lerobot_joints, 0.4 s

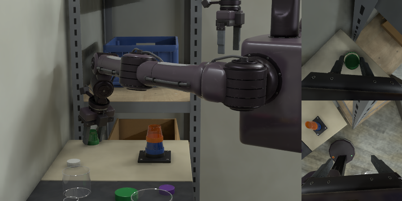R joints 12 147 36 123 -81 71 144, 301 -225 323, 0 0 -100, 0 -100 0, 110. L joints 92 -1 -98 39 -67 0 111, 696 -2 17, 32 -12 -94, -36 -93 0, 45. Torso joints 617. Base. Camera -328 1260 504, 52 -83 -21, -85 -53 -1
{"right_j1.pos": 11.8, "right_j2.pos": 146.5, "right_j3.pos": 35.6, "right_j4.pos": 123.4, "right_j5.pos": -81.0, "right_j6.pos": 71.1, "right_j7.pos": 143.8, "right_grip.pos": 100, "left_j1.pos": 91.6, "left_j2.pos": -1.1, "left_j3.pos": -98.2, "left_j4.pos": 39.1, "left_j5.pos": -67.2, "left_j6.pos": 0.2, "left_j7.pos": 110.7, "left_grip.pos": 41, "t1.pos": 617.2, "forward.pos": 0.0, "left.pos": 0.0, "turn_left.pos": 0.0}

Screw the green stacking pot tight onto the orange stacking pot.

{"right_j1.pos": 11.9, "right_j2.pos": 146.6, "right_j3.pos": 35.7, "right_j4.pos": 123.4, "right_j5.pos": -81.0, "right_j6.pos": 71.2, "right_j7.pos": 143.8, "right_grip.pos": 100, "left_j1.pos": 96.3, "left_j2.pos": 8.1, "left_j3.pos": -95.5, "left_j4.pos": 59.5, "left_j5.pos": -72.0, "left_j6.pos": -2.9, "left_j7.pos": 121.0, "left_grip.pos": 32, "t1.pos": 616.9, "forward.pos": 0.1, "left.pos": 0.0, "turn_left.pos": 0.0}
